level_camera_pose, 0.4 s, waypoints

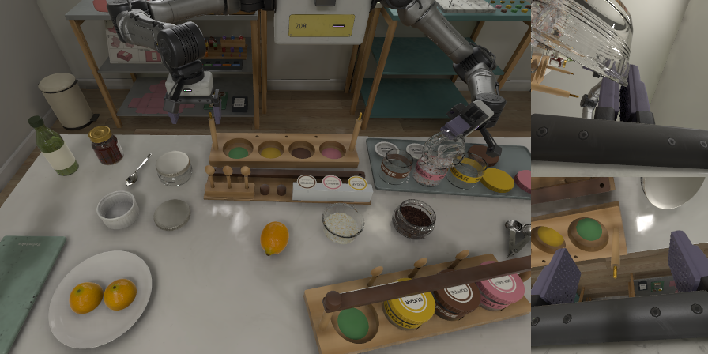R -170 453 617, 0 100 0, -100 0 1, 94. L 454 485 598, -81 -8 -59, 24 -95 -19, 6. Base. Camera 646, 0 74 68, 100 1 0
R458613404500600500400500501094 L614621399419492441524405481006 B500500500

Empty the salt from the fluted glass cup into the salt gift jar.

L614621400419490442524404485000
